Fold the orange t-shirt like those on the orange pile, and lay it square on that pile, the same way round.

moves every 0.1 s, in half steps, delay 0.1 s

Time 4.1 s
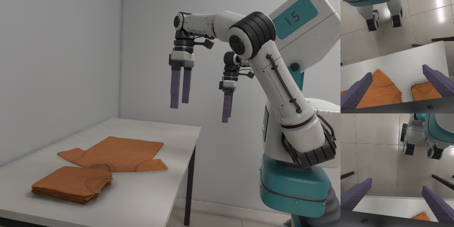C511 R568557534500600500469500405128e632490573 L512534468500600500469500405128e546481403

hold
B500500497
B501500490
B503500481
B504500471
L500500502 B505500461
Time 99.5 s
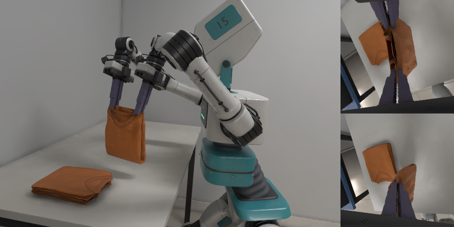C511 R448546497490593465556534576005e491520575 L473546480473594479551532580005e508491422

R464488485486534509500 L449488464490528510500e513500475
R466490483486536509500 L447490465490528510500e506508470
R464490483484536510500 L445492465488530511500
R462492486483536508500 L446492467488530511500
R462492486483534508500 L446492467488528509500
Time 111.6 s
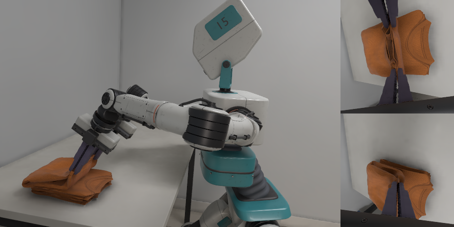C511 R439586468447585491584550478005e490558541 L432586438452586515585550484005e521530378

R512516497501500494500 L512516497499500494500
R510510498 L510510498
R506506499 L506506499
hold
hold
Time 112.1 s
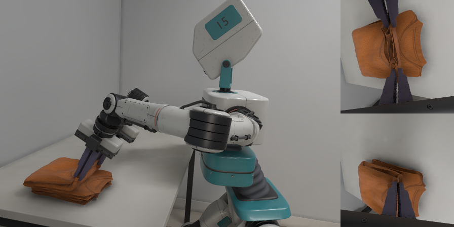C511 R442590467451587492586547478005e491561540 L435590437455588515587547483005e522531377

hold
R504502499500500498500 L504500499500500498500
R508502498499500496500 L508500500
R512502499499500496500 L512502499499500496500
R516502499499500494500e503508495 L516504497499500494500
R516504499499500494500e505512493 L516504497498500492500
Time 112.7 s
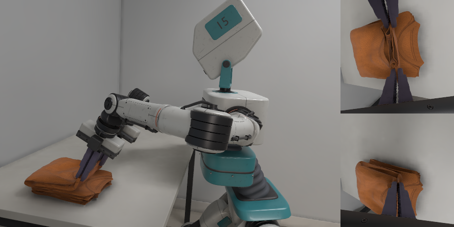C511 R444590467453588491587545478005e491561540 L437590437457589514588545483005e522531377

R516506497499500494500 L516506497498500492500
R516508497498500492500 L514506499498502492500
R514508497498498492500 L516508499498502492500
R512510499498498492500 L514510497499500494500
R512512499499500494500 L512512497499500494500
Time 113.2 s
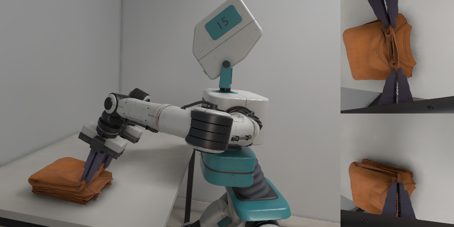C511 R448592466458590490590539478005e492563539 L442592437463592513590539482005e522531377

R510510498499500494500 L510512498499500494500
R508508498 L506508501499500494500
L504504501
L502502500
hold
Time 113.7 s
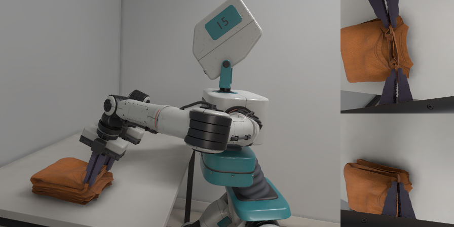C511 R450594466461592489591536478005e492565539 L443594436466593513592536482005e522531377

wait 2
R506500499501496496511 L506500499499500496511
R514500497501492494527 L514500497498500492527
R520500496500490492500e497492503 L518500496496500493500
R521500495502490491500e495486505 L521500495496500491500
R521500495502490489500e495484503 L523500495497500488500
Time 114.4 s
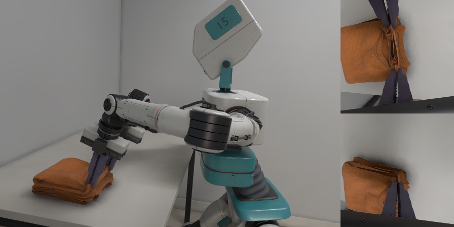C511 R452594466465593488593532482005e492564539 L446594436470595511593532482005e522531377

R523502495499492488500e497490503 L523500495497500486500
R525502494497494486500e497492503 L524502497497500486500
R525502494497496486500e498492502 L525502494497502486500e497490505
R525500494497498486500e498492500 L527502494497502486500
R525498494497500486500e498492500 L525498494497500486500
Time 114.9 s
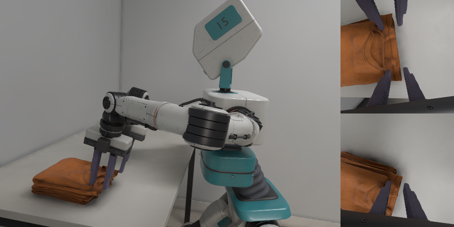C511 R459595464477596485597522489032e491561540 L452594434481598509596520481032e521530378

R523494495497500488500 L523494495497500488500
R520486496498500490500 L520486496498500490500
R516472497498498492500 L516474497498500492500
R510462498 L508462498499500494500
R502450500500500498500e495458495 L500450500
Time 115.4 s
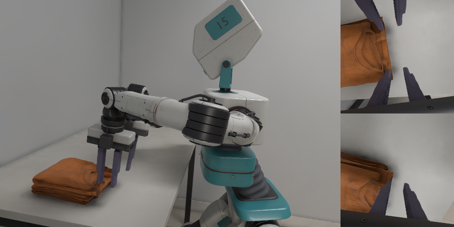C511 R464591463487598483599511489032e491559539 L458591433491599507597510480032e520528378

R494446501e493446497 L494444501
R488450503e493440504 L490450502
R488460503e495450505 L486460503
R491476504e497472503 L492478502
hold
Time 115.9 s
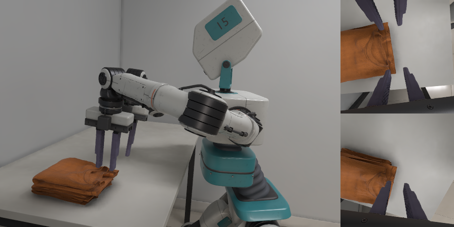C511 R463578463488598483599511489032e490546539 L457578433492599507598509480032e519523381

hold
hold
R501496506502496500503 L495500503500506500503
R501492514502492500507e495486515 L491500504500514500508e495500503
R503488524502488500500e492476528 L485500505498524498500e485492514
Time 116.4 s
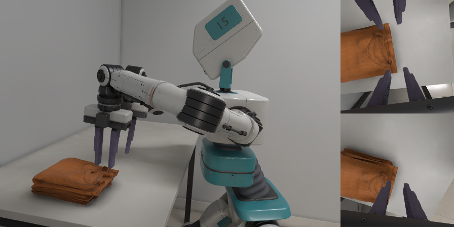C511 R463577464488598483599510491032e489545540 L456577434493599507597509477032e518523382

R505484532504486499514e492472530 L481500508496530499514
R507478539505480497500e494466538 L480500511496532499500
R506474546505478497507e495466542 L481500508496532499505
R509474549505478497500e497468542 L482500510496532499500
R511476549506476499507e498466539 L482500510496534499506
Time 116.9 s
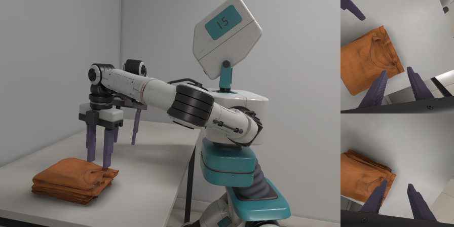C511 R464571474492599485599509508053e488537549 L451577436496600505587506450051e513521386

R509478549506476499500e499468543 L482500510496534499500
R509478549505478497506e501470541 L482500512496532499505
R511480549505476497500e505466540 L484500512498532498500
R511484549505476497506e507466539 L484500512498532498506
R511484549506478499500e507472541 L486500511496532499500
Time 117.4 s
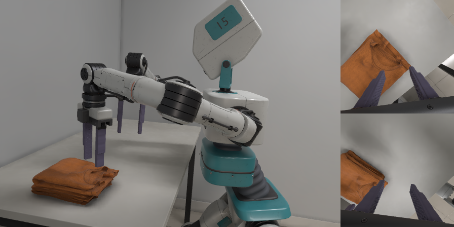C511 R467565488497599489595507531072e488528561 L446577439499600503567503426068e507521392

R511484551506478499506e509472541 L487500513496534499504
R511486551504480499500e512472544 L487502513498534498500
R511488549502480500506e512476546 L487502513498532498500
R513486548502480500500e514476546 L487504513499532496500
R515486548504480499505e518472545 L489508515501532496505
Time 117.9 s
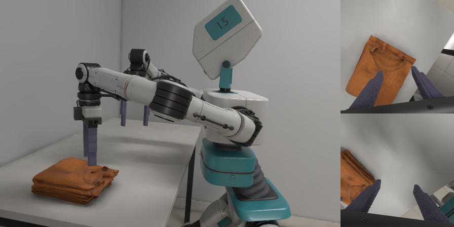C511 R470562502499600492587505549084e490521573 L442577443501600500540500409072e502520398

R515488548504480499500e520474543 L491512516501532496500
R515488550502482500506e522474544 L489514517501532496503
R515488550502482500500e526474545 L490516519501534496500
R515488550502480502505e526476541 L492520520499534496500
R517490549504480501500e521488540 L492520520499532496500
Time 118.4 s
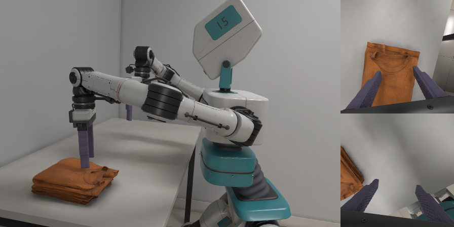C511 R474558515500600494576504565100e496513586 L440581447506600500510499400080e497522404

R517490549504480499506e523488540 L492522520501532496505
R517490549502480500500e529482541 L494524520501532496500
R517490549502480500505e532482542 L496524519501530496500
R519492551502480500500e527494539 L500530510500518498500
R519492551504482499506e523502538 L504534501
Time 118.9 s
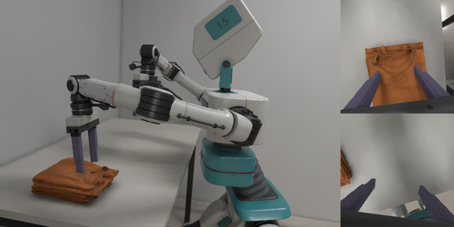C511 R478555529500600496562503578111e503509598 L438587453510599498481500402085e493525410

R519492549504482499500e527498537 L515530495500500500500
R519494549502480500506e533492538 L523518495
R521496551502480500500e533498540 L528512496
R521496551502482500503e532500536 L529506494
R520496545504484501500e529502530 L531504493
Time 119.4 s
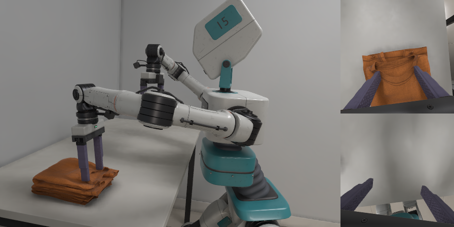C511 R484554543501600498547501588126e511509609 L443594452510599498480500402085e494528406

R518498537502486502500e522506526 L531504493
R512500528502488500500e516504519 L531504493
R509500521502492500500e515498513 L531504493
R504500509e510496506 L531504493
L531502493
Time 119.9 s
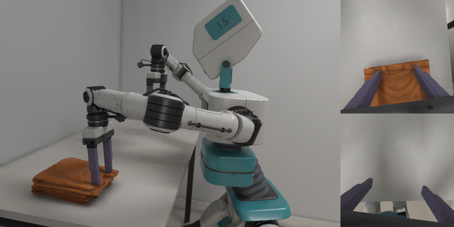C511 R488554551500600500537500593126e518509615 L452595450510600498480500402085e498528399

L531500493
L531496493
L531486493
L529474494
L525458494
